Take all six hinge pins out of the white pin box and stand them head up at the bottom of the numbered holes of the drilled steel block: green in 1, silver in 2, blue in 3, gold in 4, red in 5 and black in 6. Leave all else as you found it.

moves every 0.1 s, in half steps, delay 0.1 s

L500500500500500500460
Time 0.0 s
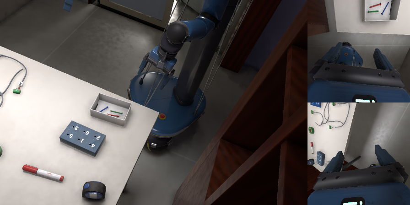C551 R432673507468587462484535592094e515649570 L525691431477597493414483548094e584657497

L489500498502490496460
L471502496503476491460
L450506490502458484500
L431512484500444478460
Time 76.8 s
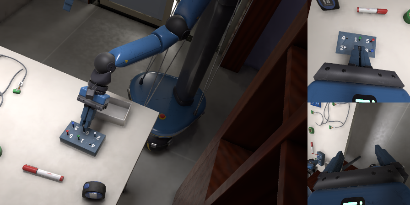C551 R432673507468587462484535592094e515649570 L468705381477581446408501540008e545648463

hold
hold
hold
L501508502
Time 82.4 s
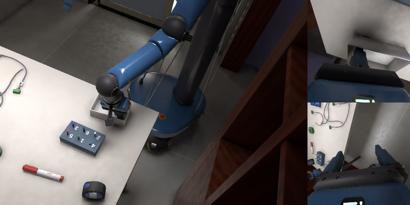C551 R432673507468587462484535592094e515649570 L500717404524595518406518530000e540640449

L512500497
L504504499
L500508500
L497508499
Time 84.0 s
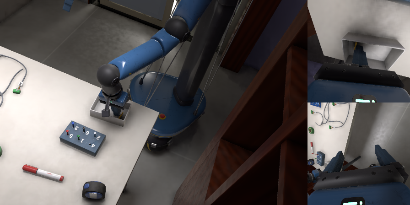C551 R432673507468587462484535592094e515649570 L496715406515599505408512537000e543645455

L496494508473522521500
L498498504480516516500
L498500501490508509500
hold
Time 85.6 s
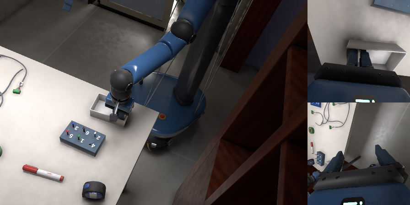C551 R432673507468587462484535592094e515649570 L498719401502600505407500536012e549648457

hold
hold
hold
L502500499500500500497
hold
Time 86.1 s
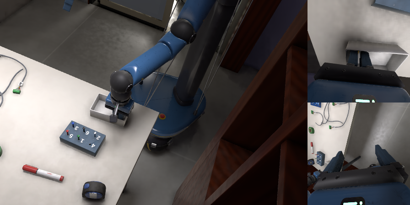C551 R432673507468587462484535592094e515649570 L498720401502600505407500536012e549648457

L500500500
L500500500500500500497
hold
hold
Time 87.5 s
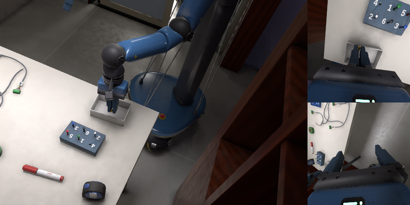C551 R432673507468587462484535592094e515649570 L490700396505597476403511522008e547649462

L462480429438494513500
L462486426439500517500
L463494424442510522500
L463502424446518524500
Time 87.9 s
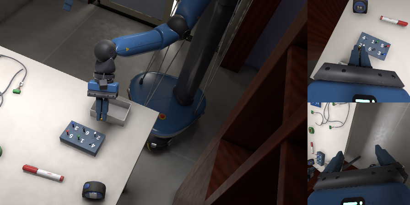C551 R432673507468587462484535592094e515649570 L482695380501576435401510510008e546649465

L466518429456524525500
L471532442467528522500
L483540468478522515500
L493540490490512507500
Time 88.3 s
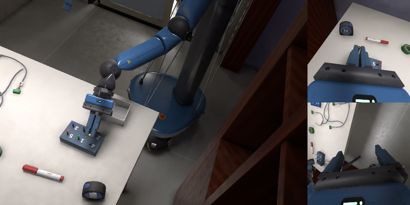C551 R432673507468587462484535592094e515649570 L474698365477549416403498525008e547649463

L498524501
hold
hold
hold
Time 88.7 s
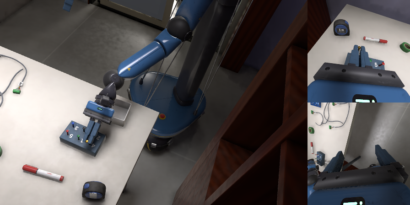C551 R432673507468587462484535592094e515649570 L473703364471545415405496530008e547649462

hold
hold
L502500499
L502500499
L502500499
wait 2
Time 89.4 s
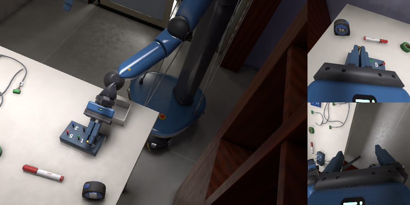C551 R432673507468587462484535592094e515649570 L473704364471545415405496530008e547649462

L501504502499502498500
L501508504
L501510504499500498500
L501508504501500497500
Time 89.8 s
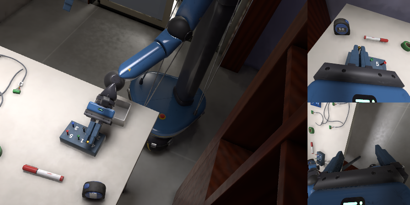C551 R432673507468587462484535592094e515649570 L473705364471545415405497531008e547649462

L502502503505500497500
L502500503511500498500
L504500507518500495500
L504500509526502492500
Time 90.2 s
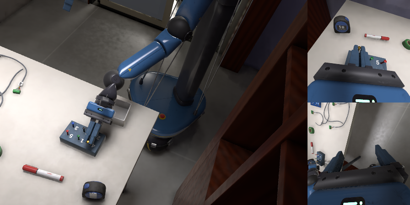C551 R432673507468587462484535592094e515649570 L473705365472549417405497531008e547649462

L504500509529502490500
L504498509528502491500
L502498511528502491500
L501498509528502491500
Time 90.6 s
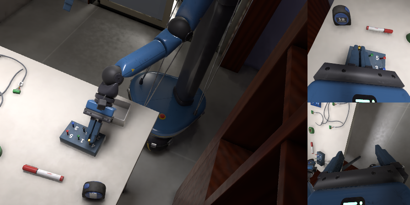C551 R432673507468587462484535592094e515649570 L474705367476569432405498531008e547648460

L502498506528500491500
L503498508529500490500
L504496509529502490500
L503496508526502492500
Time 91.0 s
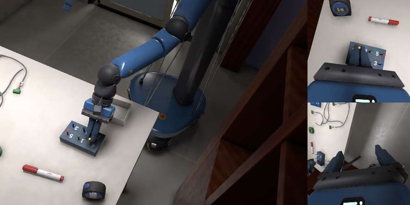C551 R432673507468587462484535592094e515649570 L475705369481584449405498532008e543645455

L501498504517500496500
hold
L501500502
hold
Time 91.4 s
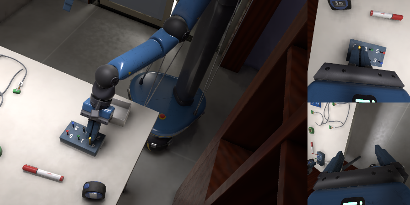C551 R432673507468587462484535592094e515649570 L475705370483589458405497532008e541642451

hold
hold
L500498500
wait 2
L500508500
L500516500
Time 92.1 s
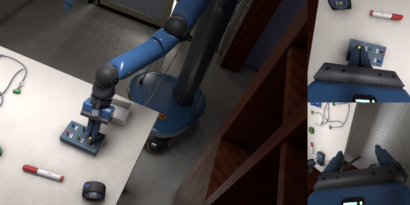C551 R432673507468587462484535592094e515649570 L475705370483589458405497532008e541642451

L500518500
L500516500
L501514502
L501510502
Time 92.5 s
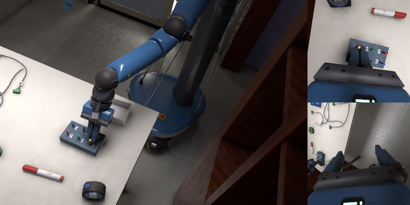C551 R432673507468587462484535592094e515649570 L475709370483589458405497532008e540641451

hold
L501504502
hold
hold
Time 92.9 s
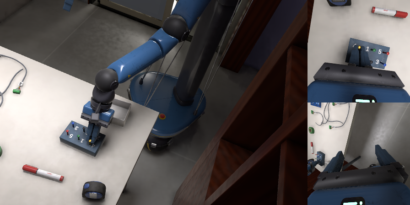C551 R432673507468587462484535592094e515649570 L475710370483589457405497532008e540641451

L501504502502500499504
hold
hold
hold
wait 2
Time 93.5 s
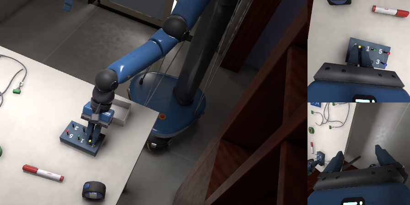C551 R432673507468587462484535592094e515649570 L475710370483589458405497532012e540641450

L500498500
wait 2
L501474502500500500528
L506448506
L521436524
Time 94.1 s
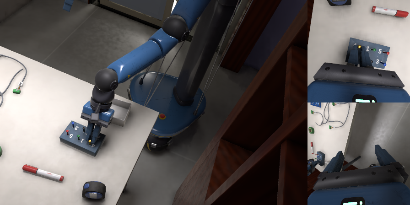C551 R432673507468587462484535592094e515649570 L475708370483589458405497532012e540642451

L539434544
L550442556
L552452559
L544468550
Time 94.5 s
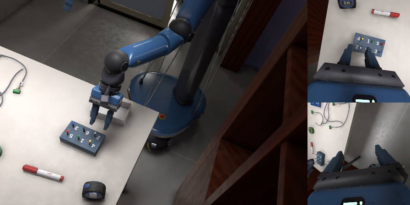C551 R432673507468587462484535592094e515649570 L483694378483589458405497532040e549649460

L532482536
L516492520
hold
hold
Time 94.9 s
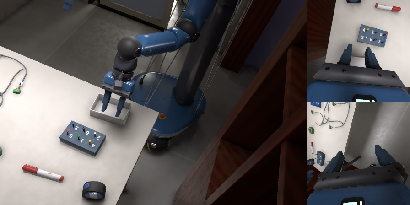C551 R432673507468587462484535592094e515649570 L490689387483589458405497532040e556653467

hold
hold
hold
hold
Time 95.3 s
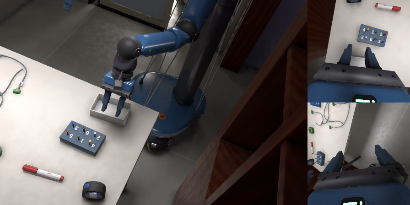C551 R432673507468587462484535592094e515649570 L490689387483589458405497532040e556653467

hold
hold
hold
hold
